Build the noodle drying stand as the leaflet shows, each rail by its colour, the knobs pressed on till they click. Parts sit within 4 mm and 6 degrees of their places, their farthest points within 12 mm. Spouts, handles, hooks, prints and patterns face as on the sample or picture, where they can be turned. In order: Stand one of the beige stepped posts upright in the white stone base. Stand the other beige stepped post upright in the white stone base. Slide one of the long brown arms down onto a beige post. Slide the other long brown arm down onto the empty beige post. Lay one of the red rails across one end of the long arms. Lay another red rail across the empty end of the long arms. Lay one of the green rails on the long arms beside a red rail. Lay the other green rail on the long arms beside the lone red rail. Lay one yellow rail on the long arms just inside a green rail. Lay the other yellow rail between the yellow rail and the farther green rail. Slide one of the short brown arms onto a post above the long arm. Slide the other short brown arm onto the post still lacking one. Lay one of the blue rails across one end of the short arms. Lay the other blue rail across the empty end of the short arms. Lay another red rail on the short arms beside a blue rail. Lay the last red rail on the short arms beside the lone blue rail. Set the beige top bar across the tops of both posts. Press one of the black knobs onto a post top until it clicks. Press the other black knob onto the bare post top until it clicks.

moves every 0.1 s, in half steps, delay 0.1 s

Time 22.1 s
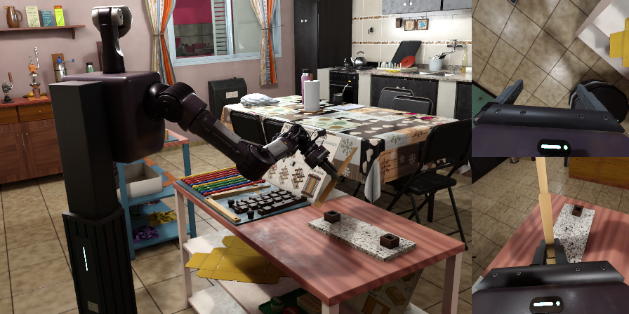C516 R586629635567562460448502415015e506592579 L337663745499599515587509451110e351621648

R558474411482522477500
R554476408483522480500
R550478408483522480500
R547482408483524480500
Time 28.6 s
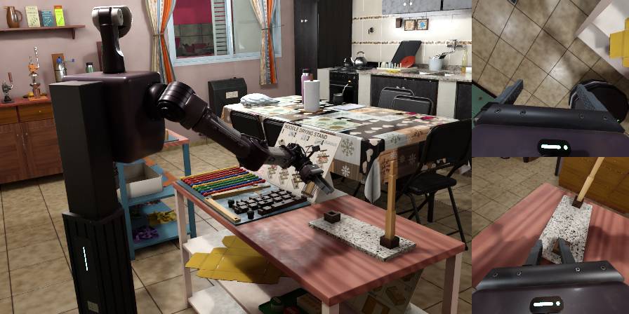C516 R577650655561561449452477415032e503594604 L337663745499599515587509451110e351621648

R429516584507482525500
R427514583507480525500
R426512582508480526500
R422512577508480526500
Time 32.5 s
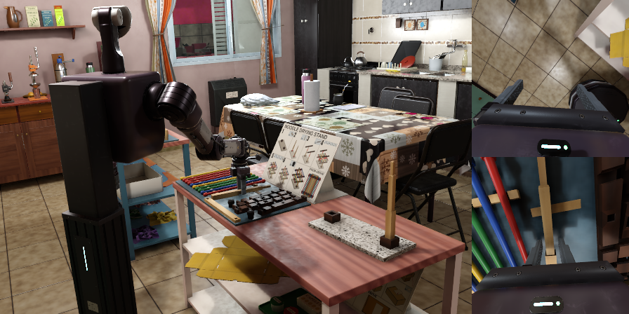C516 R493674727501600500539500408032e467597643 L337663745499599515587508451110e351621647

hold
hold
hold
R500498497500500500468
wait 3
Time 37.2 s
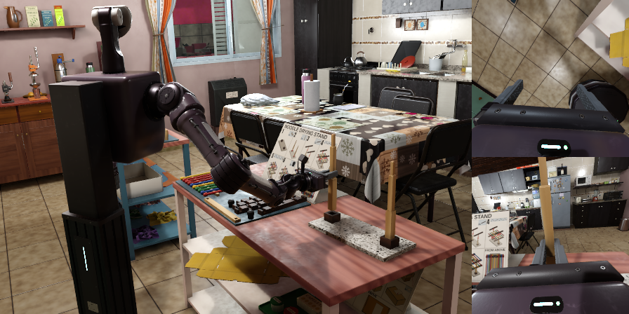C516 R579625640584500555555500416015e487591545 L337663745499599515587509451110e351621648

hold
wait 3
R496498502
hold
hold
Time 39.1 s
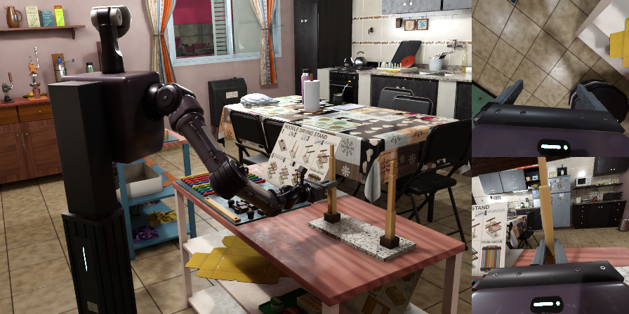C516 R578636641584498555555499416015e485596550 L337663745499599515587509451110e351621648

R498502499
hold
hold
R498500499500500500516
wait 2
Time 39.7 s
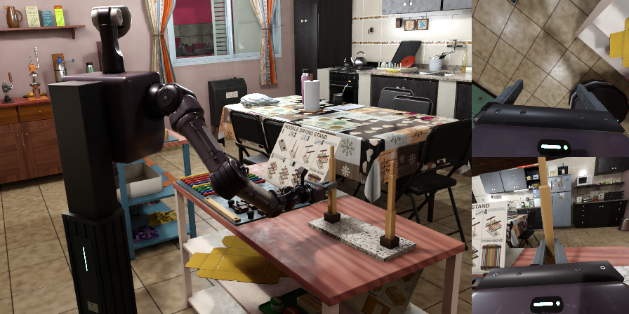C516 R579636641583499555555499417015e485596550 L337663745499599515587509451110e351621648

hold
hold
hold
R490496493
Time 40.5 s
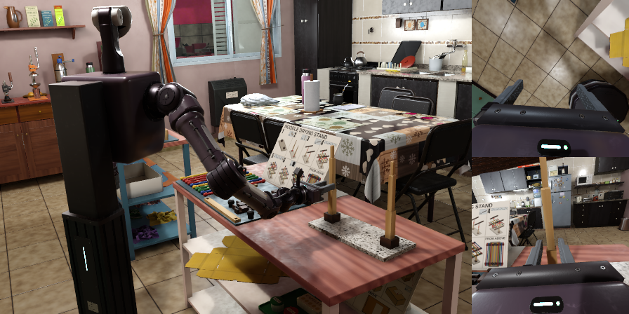C516 R573636637583499555555499417031e483595547 L337663745499599515587509451110e351621648

R442524525492504514500
R445534552489506519500
R456538574488504523500
R466538587488504526500e504538552
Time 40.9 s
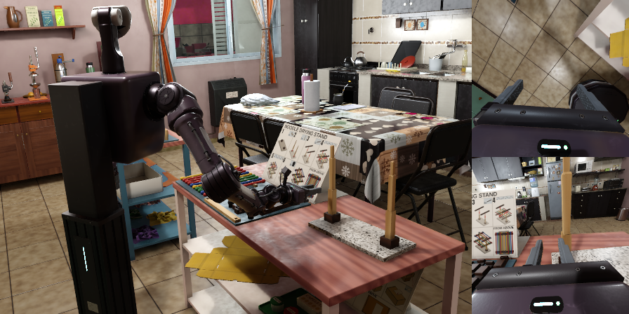C516 R562642645584512552553500415031e480597546 L337663745499599515587509451110e351621648

R473538592487504525500e507538562
R474536593484502525500
R476532591486502527500
R476528591486500527500
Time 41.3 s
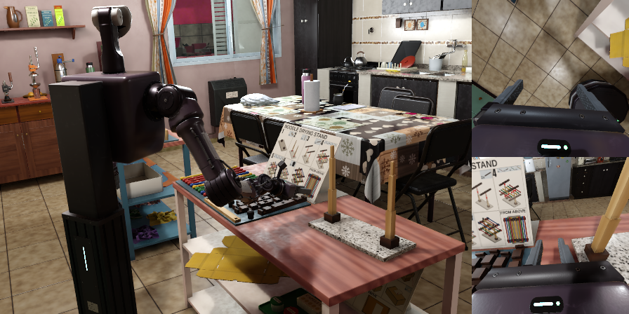C516 R556651666581534548550501414031e480606559 L337663745499599515587509451110e351621648

R474526593483500527500
R473524594482500529500
R472522593483498530500
R468518591482498531500
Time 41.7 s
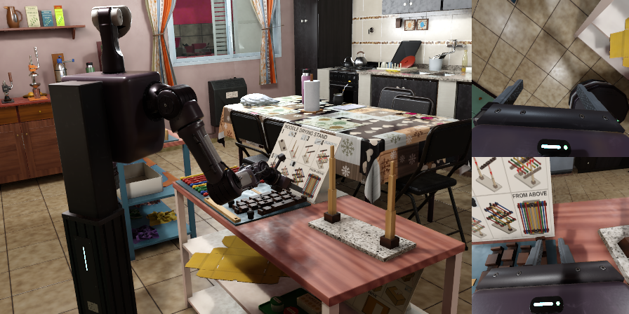C516 R551657687572556541550501413031e480613579 L337663745499599515587509451110e351621648

R466514587480498530500
R465510586480498530500
R462508579480496530500
R464502570482496529500
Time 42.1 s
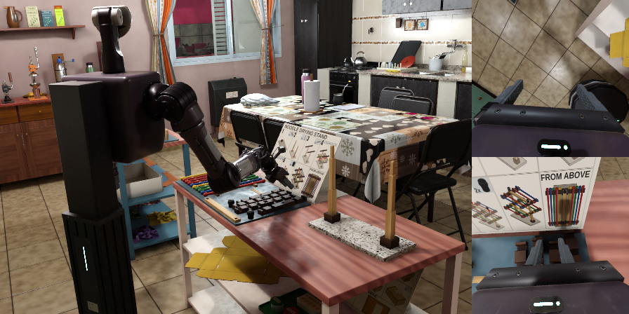C516 R544660707555577532551499414031e479613602 L337663745499599515587509451110e351621648

R465498558486496527500
R470496545488496523500
R478496531491496516500
R483496520496498509500
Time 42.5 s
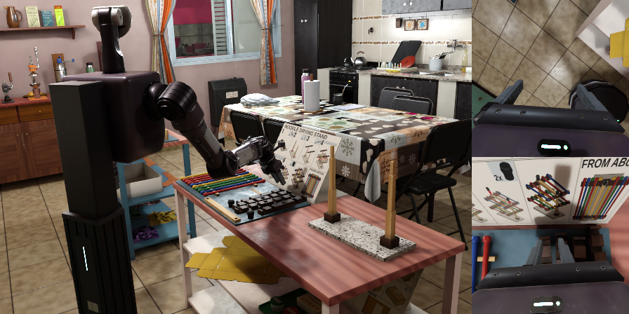C516 R537661719539589524554500416031e477607622 L337663745499599515587509451110e351621647

R490498510496498505500
R496498505
hold
hold
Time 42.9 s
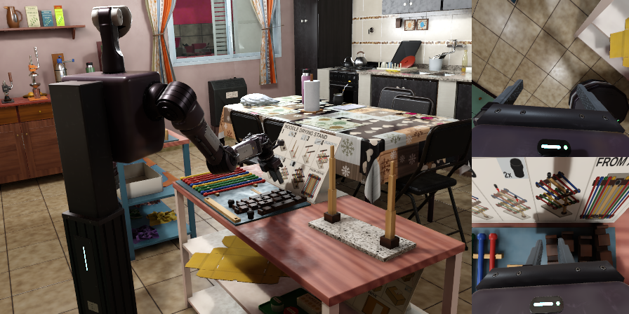C516 R535660722536591523555499416031e477605627 L337663745499599515587509451110e351621647

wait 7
R501498496
hold
R501500496
hold
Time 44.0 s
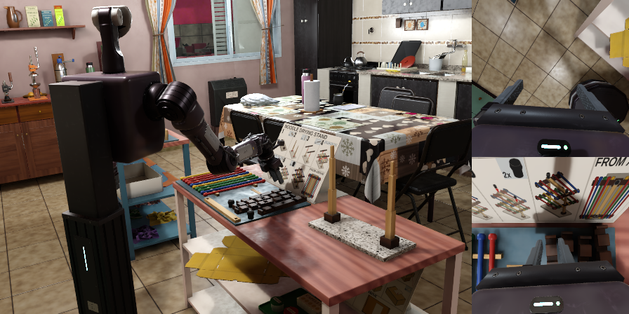C516 R535660722536590523555499416031e477605627 L337663745499599515587509451110e351621647

hold
R500510497500502503500
R498524499
R498530499
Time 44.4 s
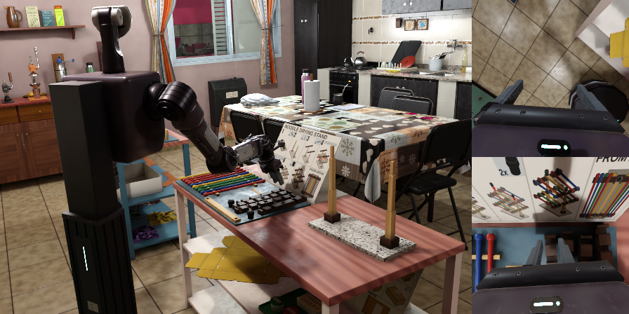C516 R535663722535591523554500416031e477605627 L337663745499599515587509451110e351621647

R500530497
R500528497
R500522497
R500520497
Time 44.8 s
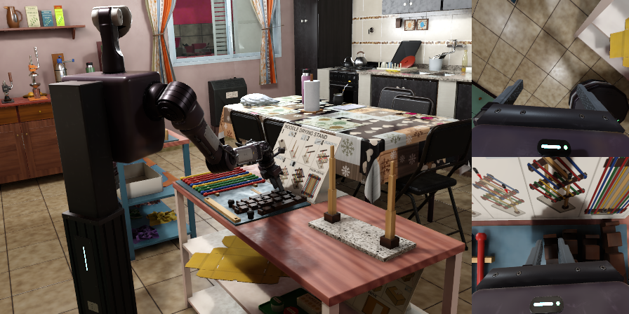C516 R535670722535591522554500416031e476604628 L337663745499599515587509451110e351621647

R500518497
R500510497
R498502499
hold
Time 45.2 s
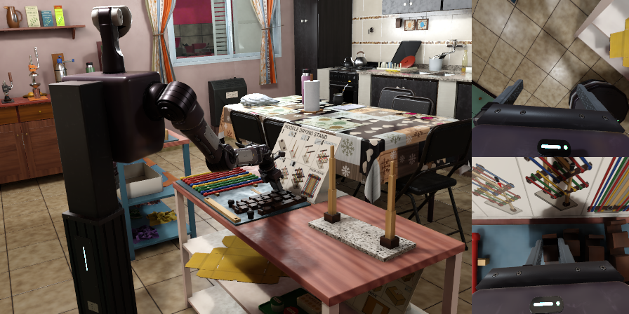C516 R535673722535591523554500416031e476604629 L337663745499599515587509451110e351621647

hold
hold
R500498497500500500469
hold
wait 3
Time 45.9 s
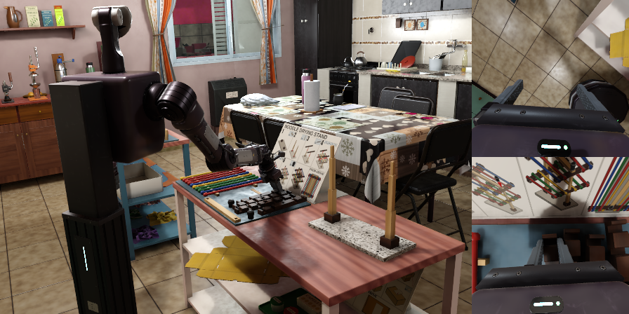C516 R535673722535591522554500416028e476603630 L337663745499599515587509451110e351621647

hold
R500498497500502500500
R498496499500504500500
R497496500500506500500
R496496502502506501500
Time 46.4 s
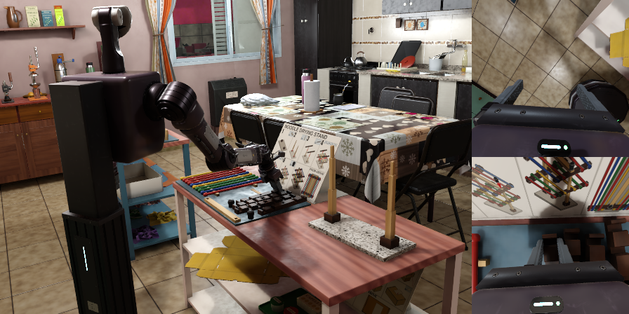C516 R535673722536591522552500415027e476603630 L337663745499599515587509451110e351621647

R499496502502506501500
R499498502500506500500
hold
hold
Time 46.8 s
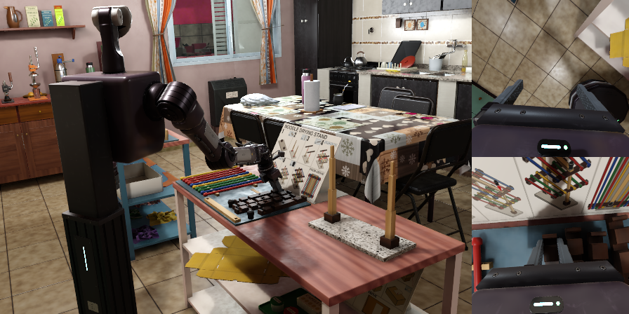C516 R534673723536591521549500413027e476602632 L337663745499599515587509451110e351621647

hold
hold
R500498497500502500510
R500498497500502500508
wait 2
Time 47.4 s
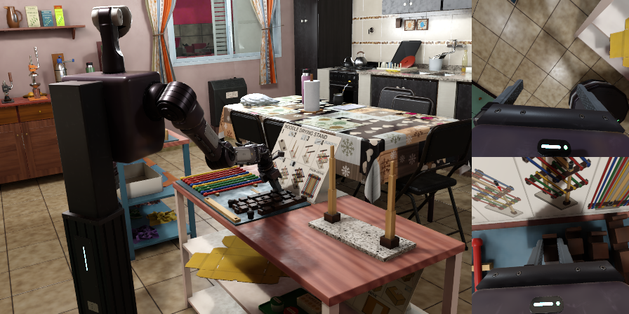C516 R534673723537591520548500412034e476602632 L337663745499599515587509451110e351621647

hold
hold
R500490497
R500478497
R499466494
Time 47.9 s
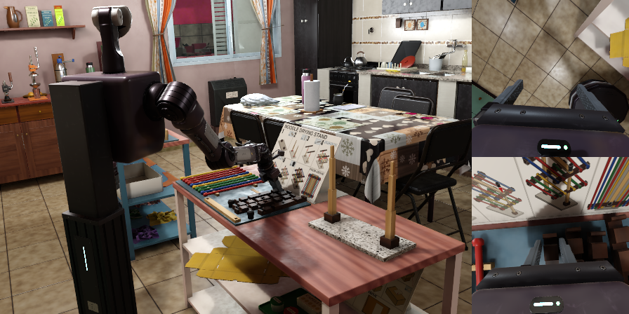C516 R534671723536591520548500412035e476602632 L337663745499599515587508451110e351621647

R499458494
R495460489501500498500
R490470480502500494500
R487478471503500492500
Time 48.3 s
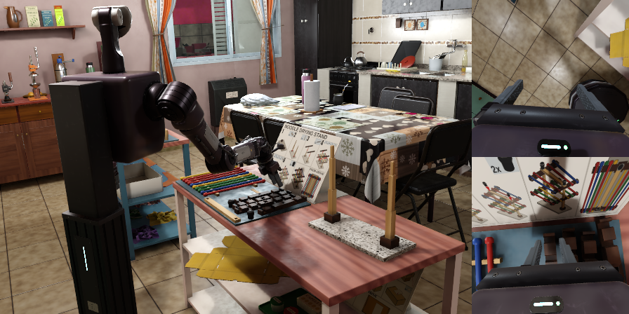C516 R534663721538590521548500412035e476604629 L337663745499599515587508451110e351621647

R486480465503502492500
R484484461503502492500
R482490460504502491500
R479492455505502489500
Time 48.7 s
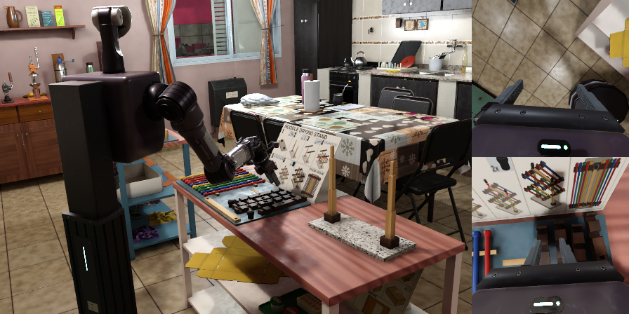C516 R530659713544587523547500412035e475611615 L337663745499599515587508451110e351621647

R475494450504502491500
R474498444504502491500e512512432
R472502440504502491500e516506427
R472504437506500492500
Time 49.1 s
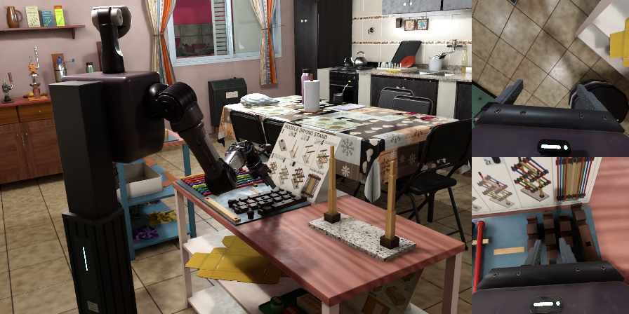C516 R524659702550583525546499411035e477614603 L337663745499599515587508451110e351621648

R470504439506500492500
R473504448505500494500
R483504463
R489502477
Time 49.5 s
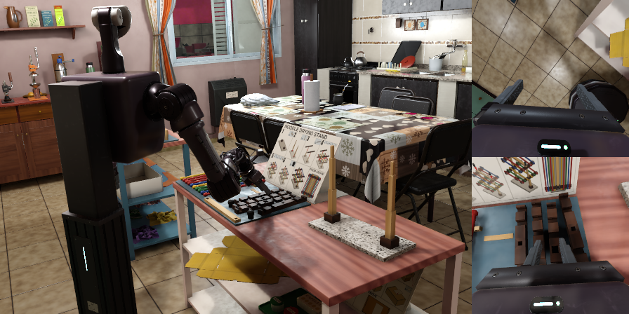C516 R518660690554579528546501411035e480614587 L337663745499599515587509451110e351621648

R495502486
R496500492
hold
hold
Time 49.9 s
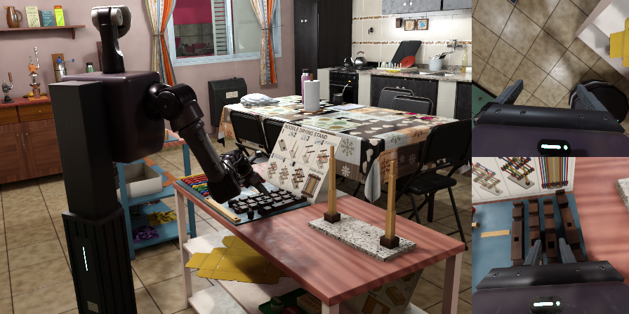C516 R517660688554579528546501411035e480613584 L337663745499599515587509451110e351621648

hold
R501500498
R501500498501500498500
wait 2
R500510497498500499500
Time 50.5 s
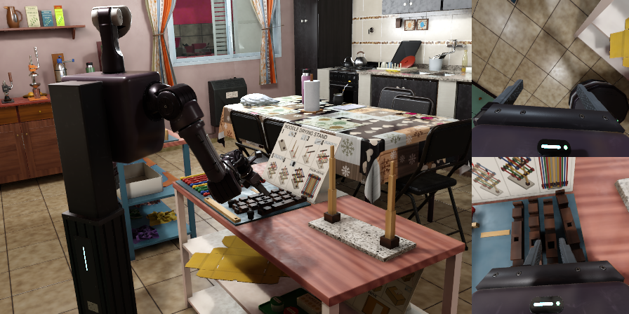C516 R517661688555579529546500411035e480613584 L337663745499599515587509451110e351621648

R501522496
R502530497
R500532497500498500500
R500526497
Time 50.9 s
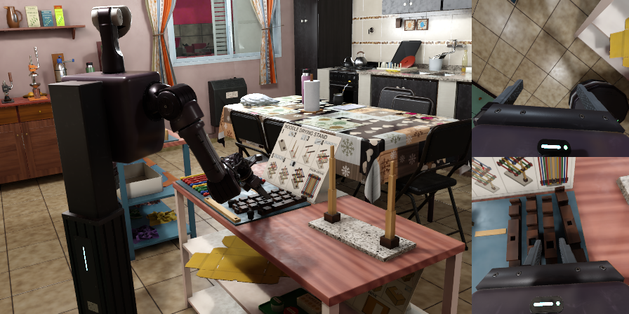C516 R518665688555579528546499411035e479614584 L337663745499599515587509451110e351621648

R500522497
R498522499
R498520499
R498510499
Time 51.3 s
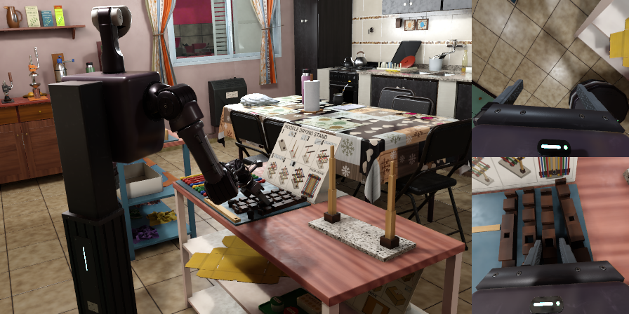C516 R518671687555578528546499411035e477615585 L337663745499599515587509451110e351621648

hold
R501498498
hold
hold
hold
R500498497500500500465
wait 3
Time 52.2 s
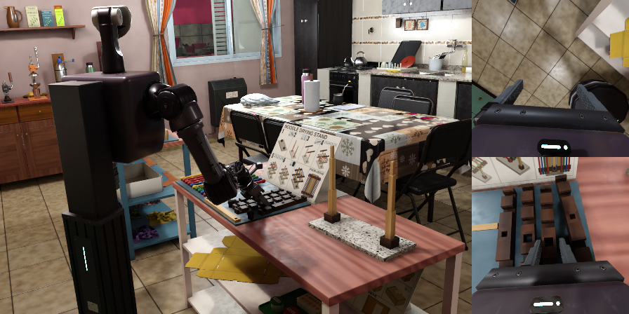C516 R518672687555579528547499411035e477615585 L337663745499599515587509451110e351621648

hold
hold
hold
hold
R500490500
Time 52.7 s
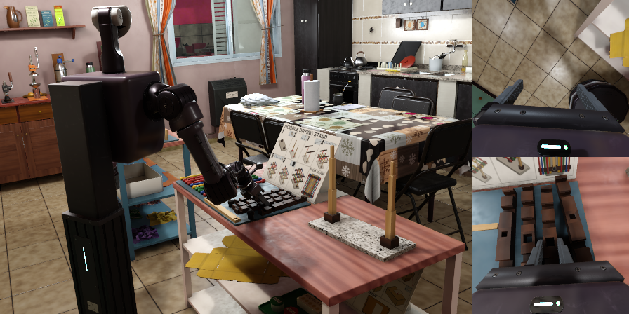C516 R518672687555579528546499411028e477615585 L337663745499599515587509451110e351621648

R499474502
R503448500502502501500
R508424493500502500500
R519408487498502499500
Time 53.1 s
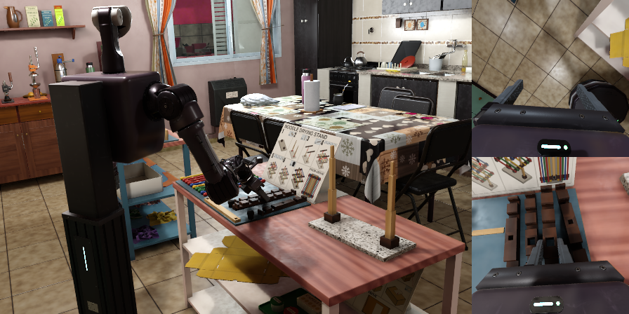C516 R519662687555579528546500411028e479614583 L337663745499599515587509451110e351621648

R533402479497502498500
R544402473498502496500
R551406468498502493500
R556412464498502493500
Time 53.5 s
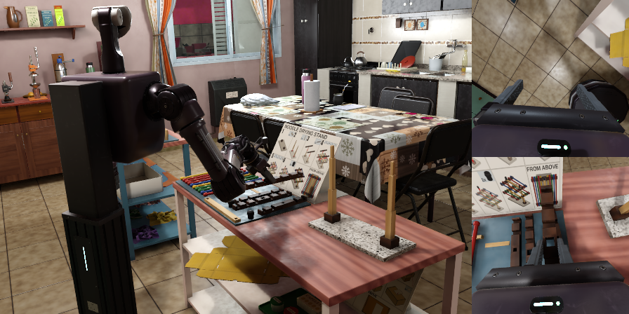C516 R526643683557578526545497411028e483611581 L337663745499599515587509451110e351621648

R560414462499500492500
R564418460500500490500
R568422458500500490500
R569426456501500488500
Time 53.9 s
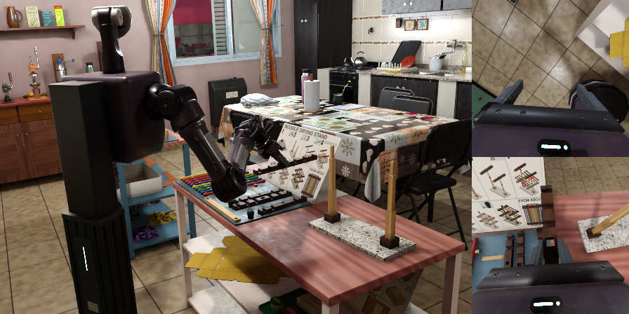C516 R540624674562574525544494411028e484610578 L337663745499599515587509451110e351621648

R570430455499500487500
R571432453499500487500
R574434450501500486500
R572438446501500486500
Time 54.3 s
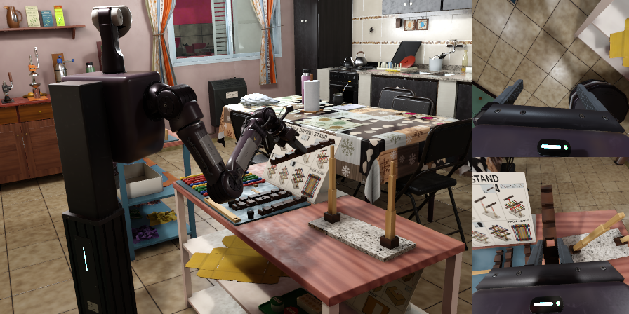C516 R558607663569568526544489411028e480613581 L337663745499599515587509451110e351621648

R572440441499500487500
R572444439498500489500
R573450434497500490500
R572454429496500492500
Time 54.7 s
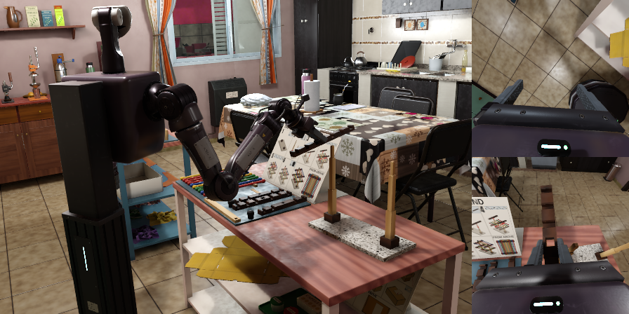C516 R573597651574563526544485411028e477615588 L337663745499599515587509451110e351621648

R570462425496502495500
R568470421497502498500
R568476416494500501500
R565484414495500504500
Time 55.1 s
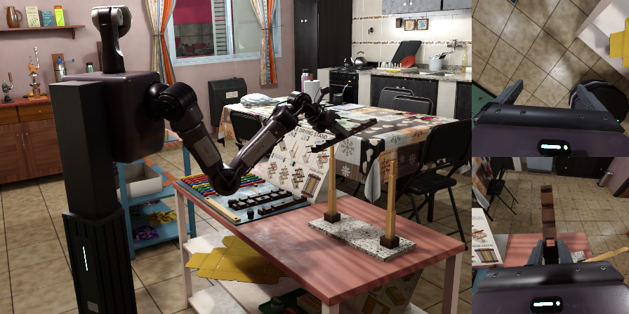C516 R589590634575562524543481412028e479613600 L337663745499599515587509451110e351621648

R560488410498500506500
R556494410500498507500
R553498407500496510500
R547504405501496513500
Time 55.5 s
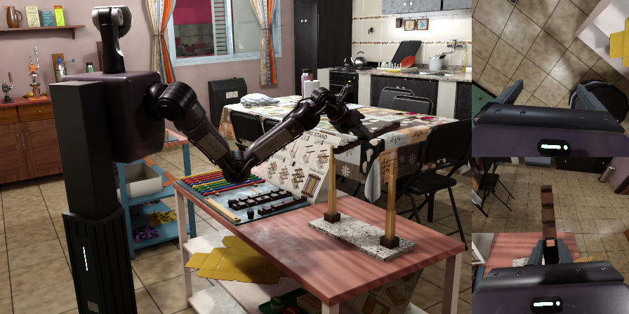C516 R604588612570567524547483413028e493603610 L337663745499599515587509451110e351621648

R538508407504496515500
R529514410506494519500
R516520417506494522500
R507518433506494519500
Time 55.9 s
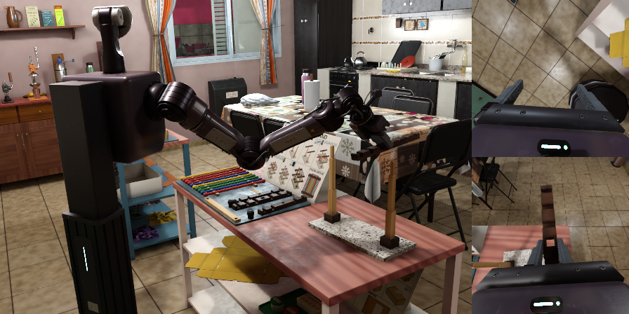C516 R612592592558575530552494415028e505591606 L337663745499599515587509451110e351621648

R501512454505496514500
R498508472501498508500
R497504483500500503500
R497500490502500501500
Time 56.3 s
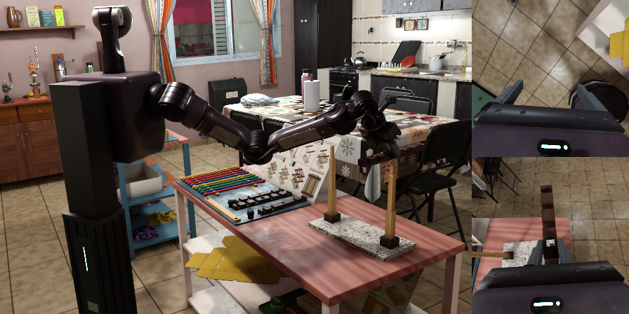C516 R612595585552579533555499416028e509588602 L337663745499599515587509451110e351621648

hold
hold
hold
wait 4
R494496501
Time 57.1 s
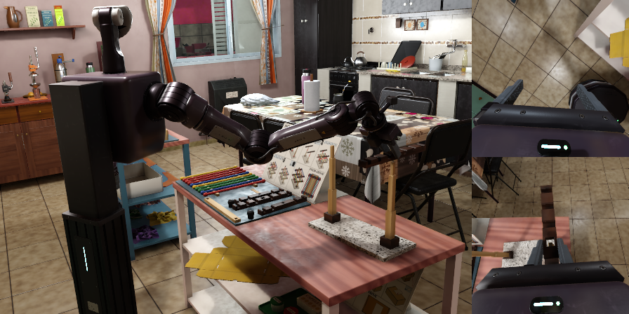C516 R612595585551579534555500416028e509587601 L337663745499599515587509451110e351621648

hold
hold
hold
R497514500
R497532500
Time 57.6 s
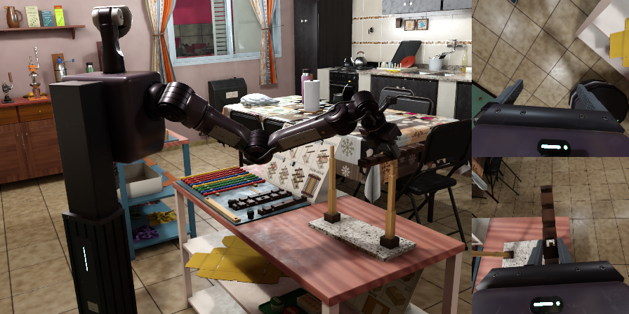C516 R612595585552579534555500416028e509588601 L337663745499599515587509451110e351621648

R497548500
R497554498498500499500
R497542498
R496530499
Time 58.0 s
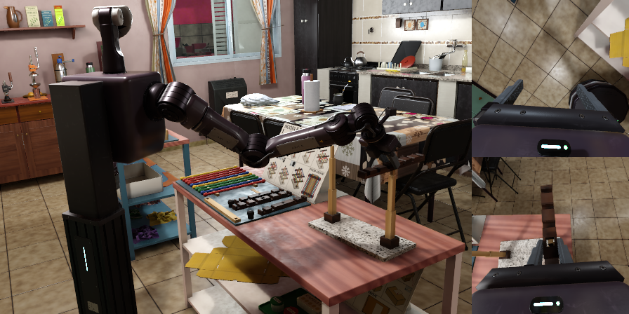C516 R612605585552579534555500416028e506591601 L337663745499599515587509451110e351621648

R497530500
R498538499
R498554499
R497566500
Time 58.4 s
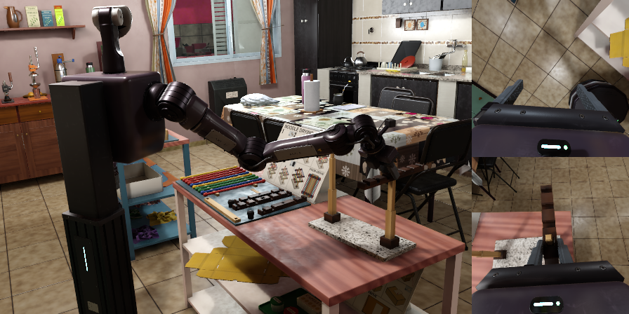C516 R612614585552579534555500416028e504594601 L337663745499599515587509451110e351621648

R496572499
R497570500
R497562500
R496550499
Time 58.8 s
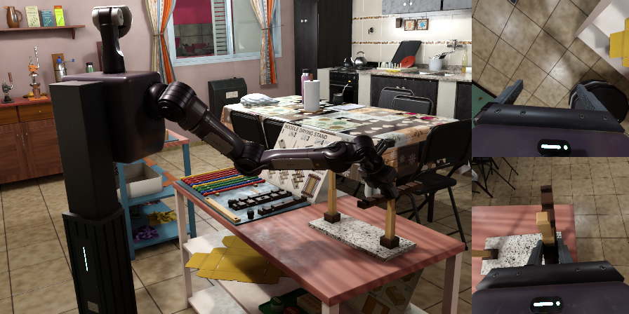C516 R612630585552579534555500416028e501598600 L337663745499599515587509451110e351621648

R497536498
R498520499
R498506499
hold
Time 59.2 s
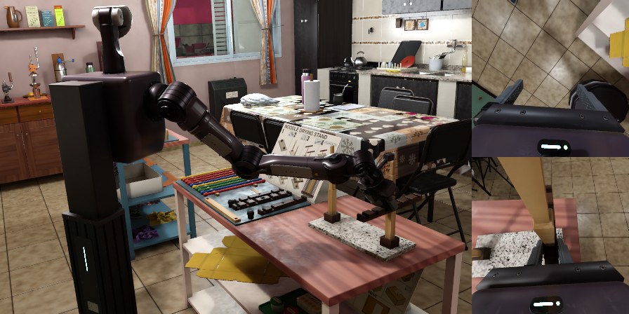C516 R612639585552579534555500416028e500599599 L337663745499599515587509451110e351621648

hold
R496500499500500500512
hold
hold
hold
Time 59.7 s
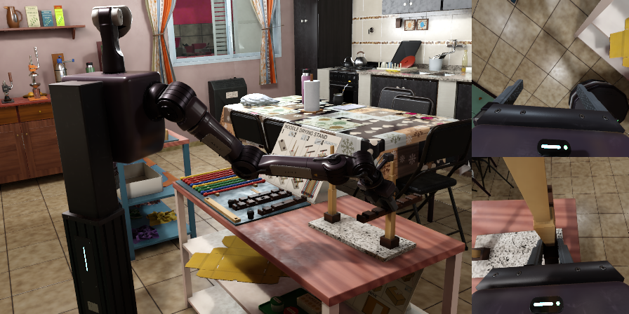C516 R612639585552578534555499416033e500599599 L337663745499599515587509451110e351621648

R498496499
hold
R497488500
R497476500
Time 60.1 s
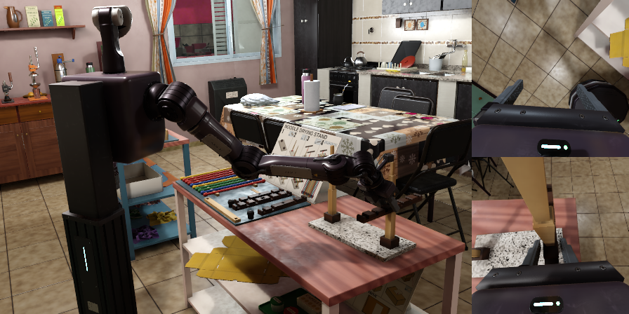C516 R612639585552579533555499416040e500599598 L337663745499599515587509451110e351621648

R498464499
R497456498
R490452497499502502500
R477452498496504502500
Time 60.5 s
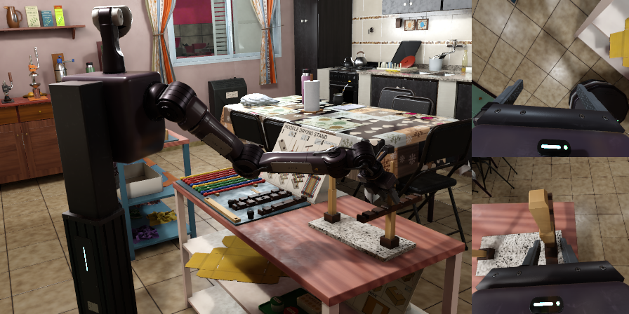C516 R612631585552579533555499416040e501598599 L337663745499599515587509451110e351621648

R467456498490506503500
R463466500488510503500
R465476507488510503500
R469484512490506503500
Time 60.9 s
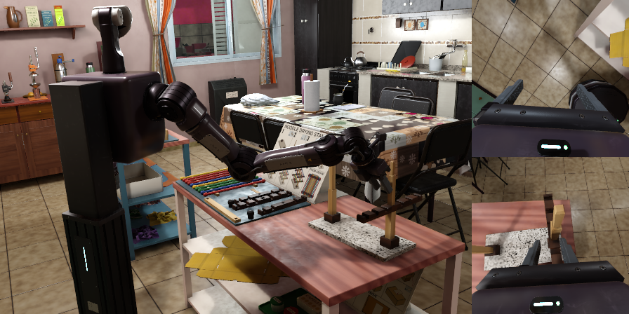C516 R605623585552582524549494413040e496602601 L337663745499599515587509451110e351621648

R477488511494504501500
hold
hold
hold
